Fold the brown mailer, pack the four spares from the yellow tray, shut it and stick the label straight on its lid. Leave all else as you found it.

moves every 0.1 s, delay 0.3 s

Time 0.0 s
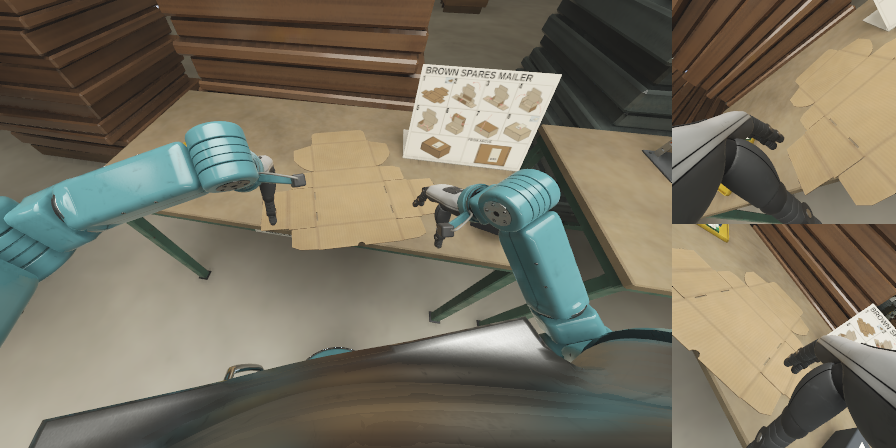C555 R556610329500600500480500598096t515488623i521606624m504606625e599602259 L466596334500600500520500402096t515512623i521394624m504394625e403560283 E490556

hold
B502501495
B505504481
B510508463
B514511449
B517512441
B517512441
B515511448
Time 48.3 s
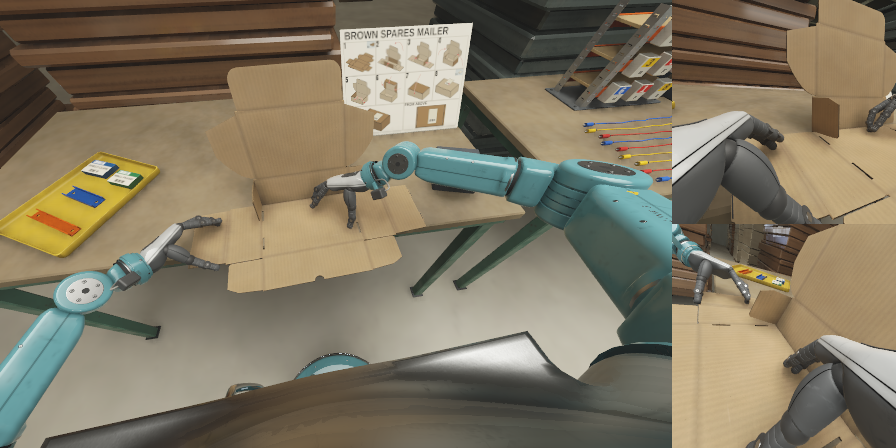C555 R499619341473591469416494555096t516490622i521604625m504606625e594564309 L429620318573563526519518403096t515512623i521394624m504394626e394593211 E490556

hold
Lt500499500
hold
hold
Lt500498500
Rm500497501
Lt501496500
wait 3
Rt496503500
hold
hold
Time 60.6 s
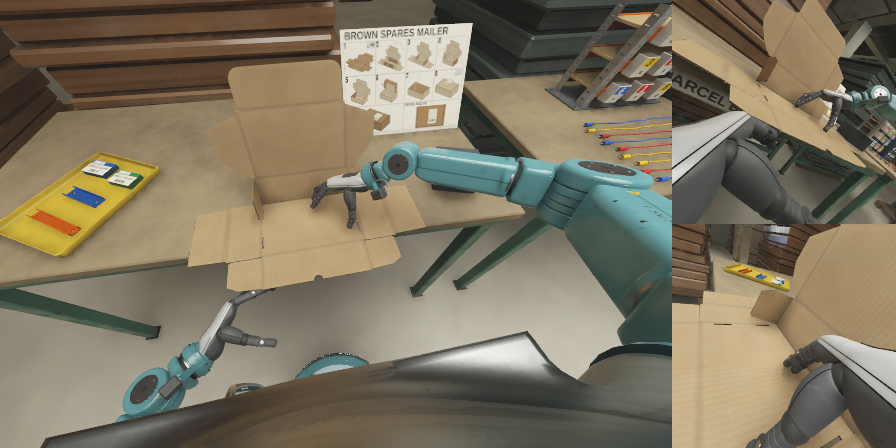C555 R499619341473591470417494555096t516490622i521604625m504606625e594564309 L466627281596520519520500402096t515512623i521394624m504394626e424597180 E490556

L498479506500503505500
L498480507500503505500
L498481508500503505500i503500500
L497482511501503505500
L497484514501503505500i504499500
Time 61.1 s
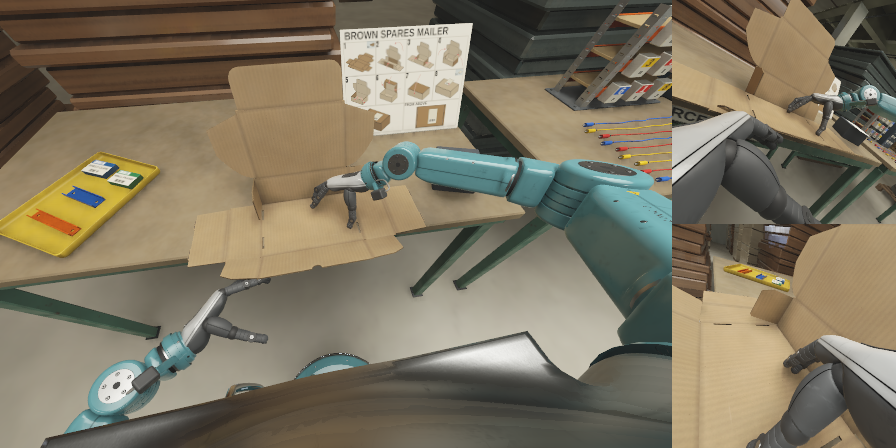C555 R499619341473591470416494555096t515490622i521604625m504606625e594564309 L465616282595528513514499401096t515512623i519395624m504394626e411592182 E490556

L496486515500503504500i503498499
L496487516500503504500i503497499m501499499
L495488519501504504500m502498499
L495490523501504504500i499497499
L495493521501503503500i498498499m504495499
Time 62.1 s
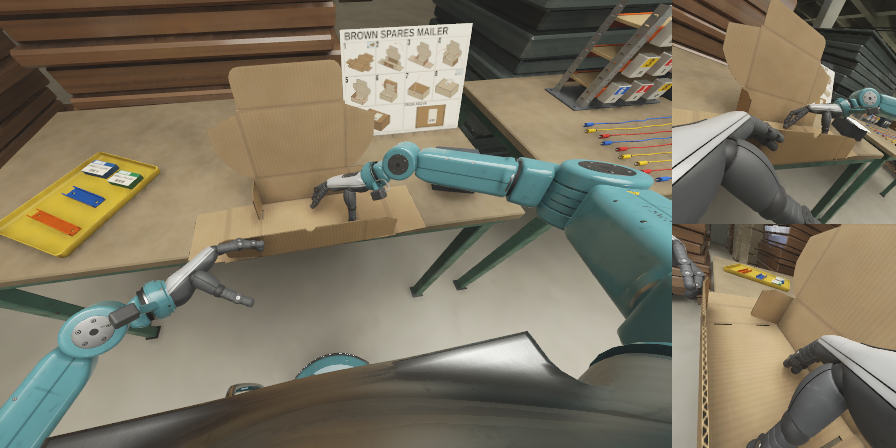C555 R499619341473591470417494555096t516490622i521604625m504606625e594564309 L462606294592539505506500400096t515512623i521394624m506395626e398593198 E490556

Rm500494501 L477517490499499504500
L468514498499501506500m499499500
L464512503499502508500m499500500
Rt497502500 L464511505499502508500m499501500
L473502513499502506500m499502500
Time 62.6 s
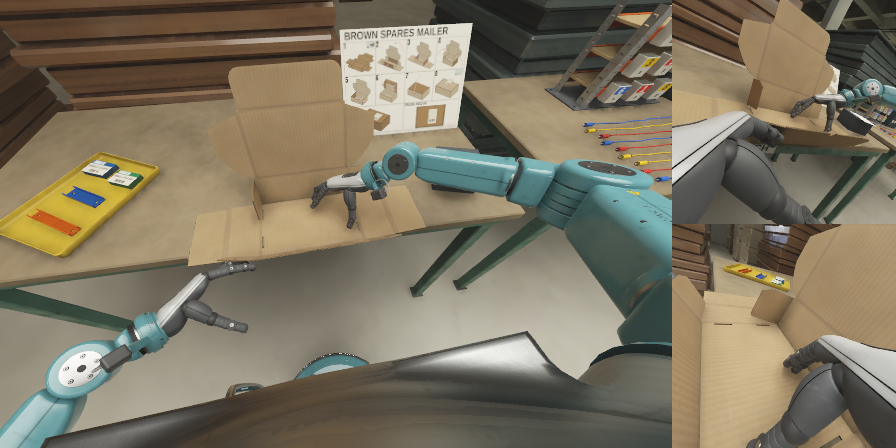C555 R499619341473591469417494555096t516491622i521604625m504606625e594564309 L454614285590542508509500400096t515512623i521394624m505391624e398587187 E490556

L486491524500504502500
L496485529500505500500m500502501
L502485528500505499500
L509487525500505498500
L515489524500505498500
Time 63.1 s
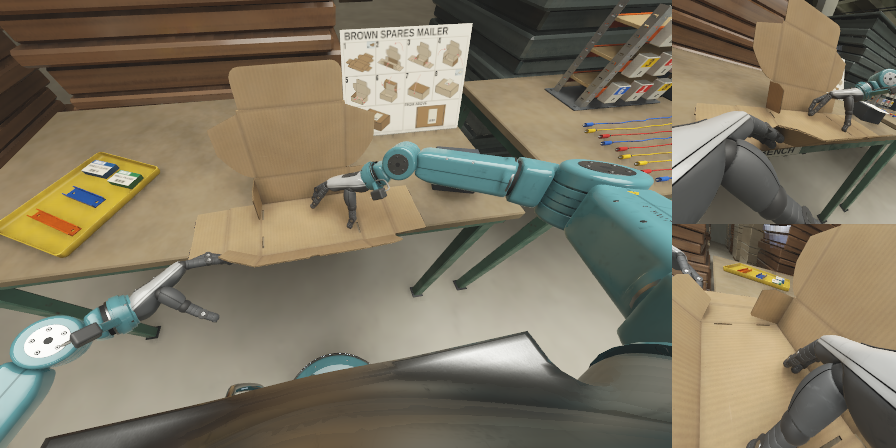C555 R499619341474591470417494555096t516491622i521604625m504606625e594564309 L443613293587549502503500400096t515512623i521396624m504392625e391585197 E490556

L521491521500505499500i501498499
L526494518500504499500i501497499
L529498511500503498500
Rm499494502 L530502505i500499499
L527504500i500501500
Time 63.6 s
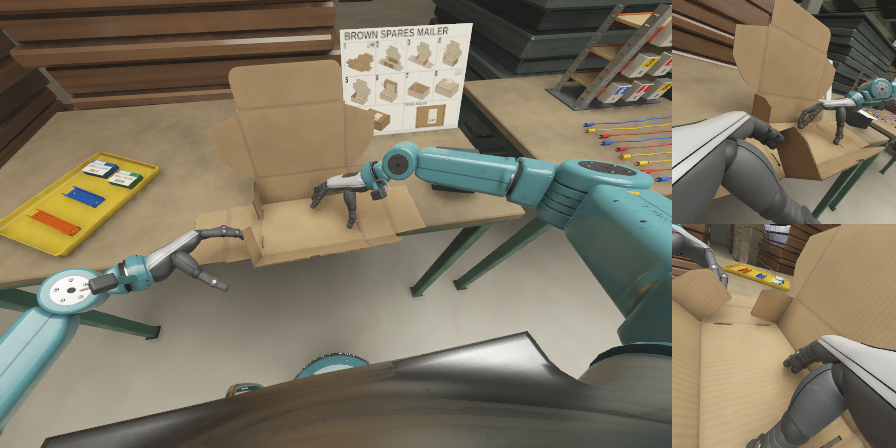C555 R499619341474592470417494555096t516491622i521604625m504606625e594564309 L451607304588547494493500400096t515512623i521395624m504393625e390590213 E490556

L523506497i500502500
L515505496i500501501
hold
Li500500501
hold
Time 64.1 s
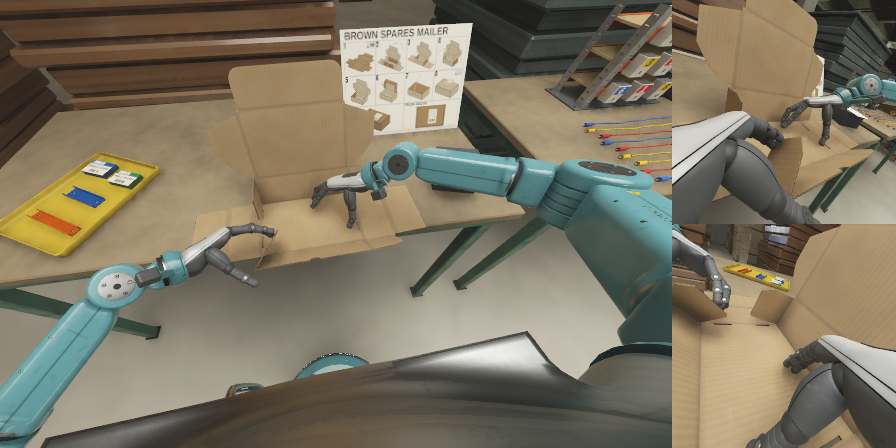C555 R499619341473591470417494555096t516491622i521604625m504606626e594564309 L464609304589546493492500400096t515512623i521395624m504393625e394594216 E490556

hold
Lm499501500
hold
hold
Rm499495501
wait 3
Lm500501500
hold
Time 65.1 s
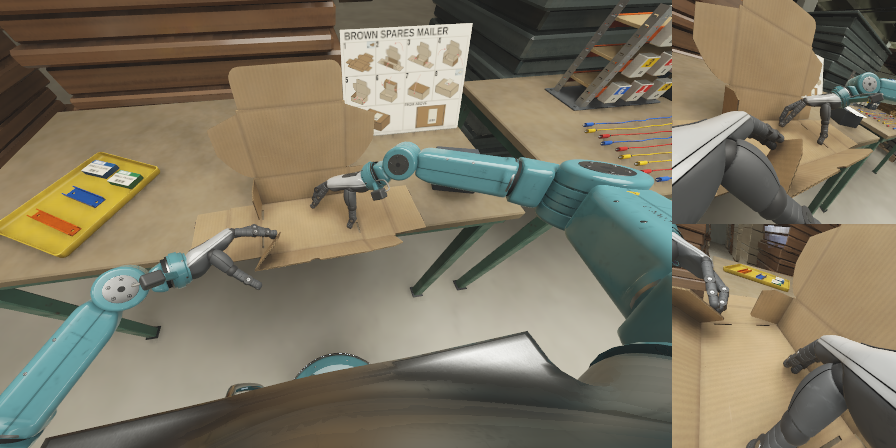C555 R499619341473591470417494555096t516491622i521604625m504606625e594564309 L464609304589546493492500400096t515512623i521395624m504394625e395594216 E490556

hold
Lm501500500
hold
Rm499495500
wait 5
Rm499494502 Lm499500500
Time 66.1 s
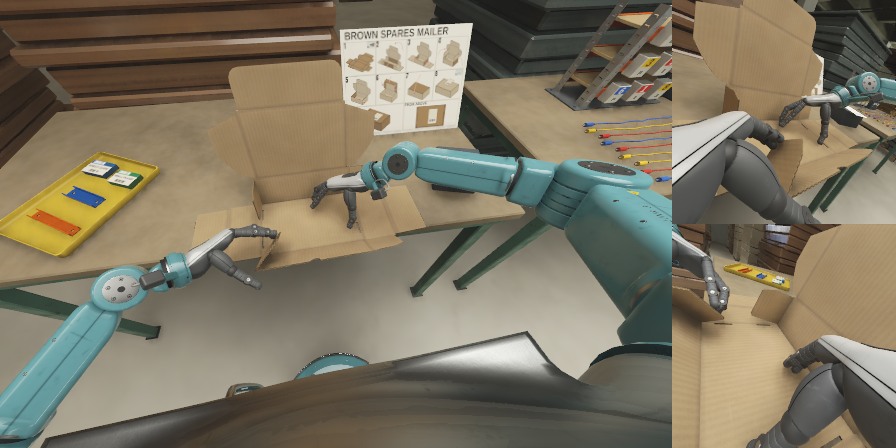C555 R499619341473591470416494555096t516491622i521604625m504606625e594564309 L464609304589546493492500400096t515512623i521395624m504394625e395594216 E490556

hold
hold
hold
Rm500494502
hold
hold
hold
hold
Rm499494501
hold
hold
hold
hold
Lm501500501
hold
hold
Lm500501500
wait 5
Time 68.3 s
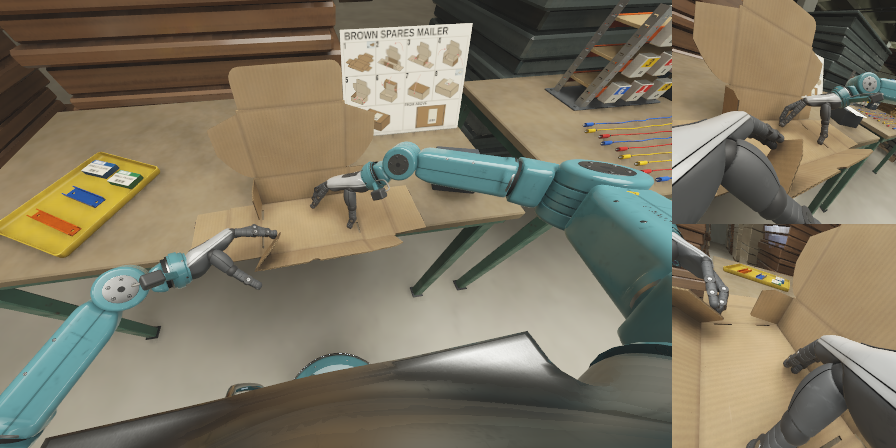C555 R499619341473591470417494555096t516491622i521604625m504606625e594564309 L464609304589546493492500400096t515512623i521395624m505394626e395594216 E490556

Lm499501499
hold
Rm499495501
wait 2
L483494495
L466489488500499501500m500500501
L458495483500498501500
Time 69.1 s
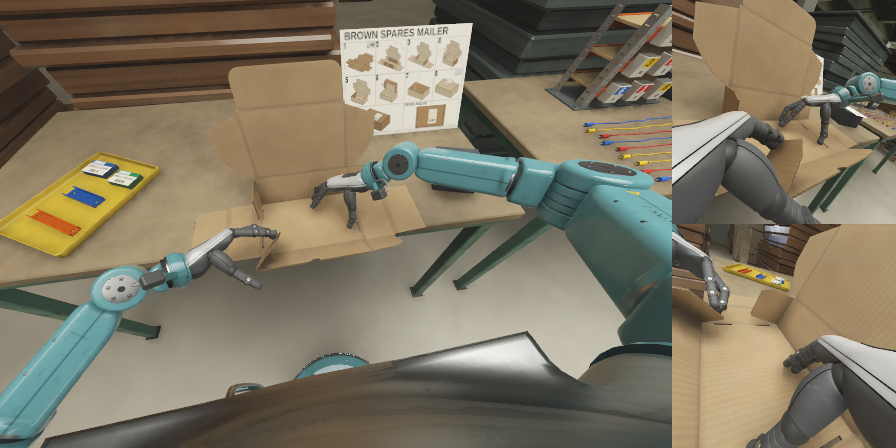C555 R499619341473591470417494555096t516491622i521604625m504606625e594564309 L464609304589546493492500400096t515512623i521395624m504394625e395594216 E490556

L459505481500497501500
L462512477500496500500
L464515474500495498500e509494462
L466518473499495496500e517501464
L466522475499496494500e521506471
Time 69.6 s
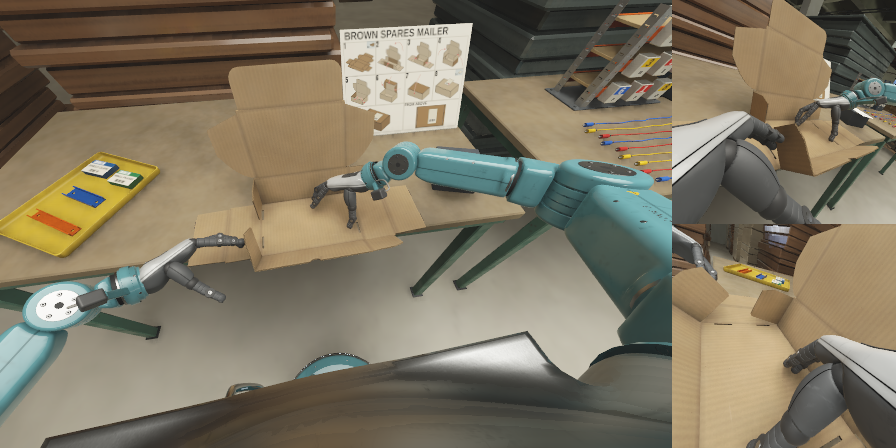C555 R499619341473591470417494555096t516491622i521604625m504606625e594564309 L444608295588547498497501400096t515512623i521395624m504394626e388584201 E490556

L466527481500496493500e520510483
L467532488500495493500
L475537495500496495500
L483537504500498497500
L488524522
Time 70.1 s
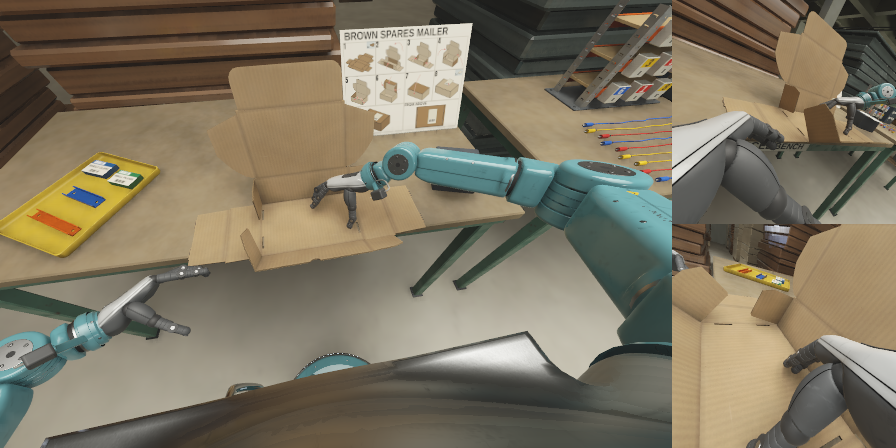C555 R499619341473591470417494555096t516491622i521604625m504606625e594564309 L427620283593537506506500400096t515512623i521395624m504394626e398588189 E490556

L491508535
L495493527499500500500
L498484511
L500480502
L500479501500499501500
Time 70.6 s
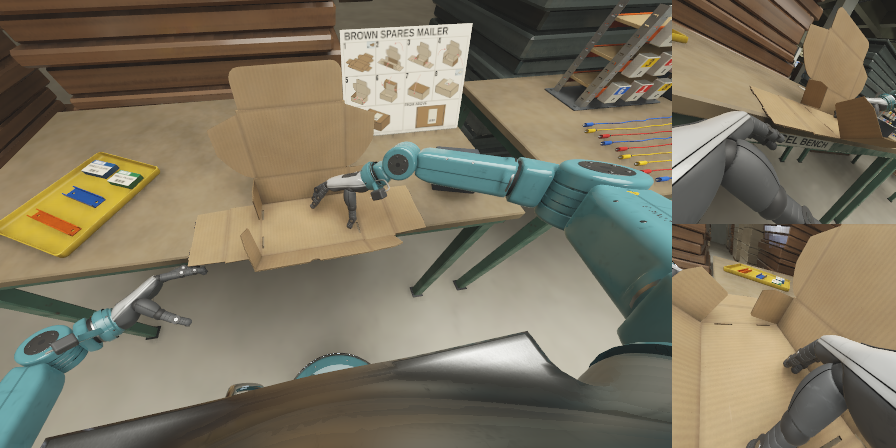C555 R499619341473591470417494555096t516491622i521604625m504606625e594564309 L420629292594534507508500400096t515512623i521395624m504394626e399594201 E490556

L502479502501498502500i500499500
L504480502501497503500e493489490
L504480503501497503500
L505481503502496503500
L508483505505495504500
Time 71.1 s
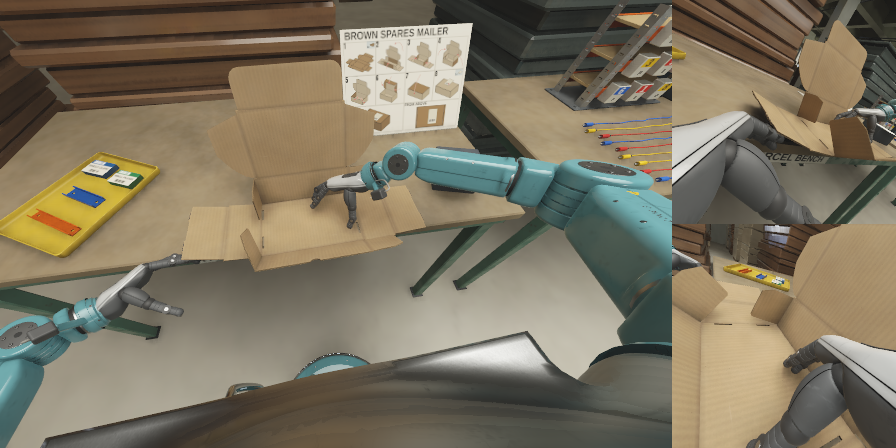C555 R499619341473591470417494555096t516491622i521604625m504606625e594564309 L421618293592537510511501401096t515512623i521395624m504394626e395590197 E490556

L513486507508494504500
L515487508509494504500i501497499
L514488508509495504500
L509493505506497502500i501497499
hold
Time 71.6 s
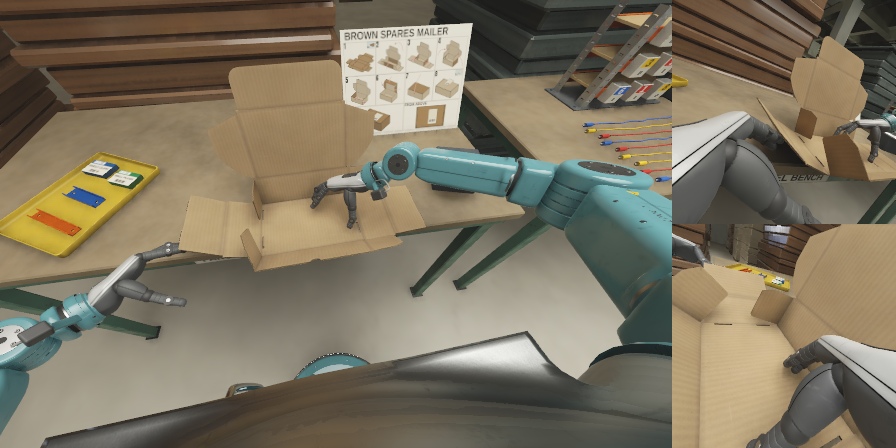C555 R499619341473591470417494555096t516491622i521604625m504606625e594564309 L426609297588542523519512403096t515512623i521396625m504394626e397588192 E490556

L500500501
hold
hold
hold
hold
Rm500494501 Li501499500
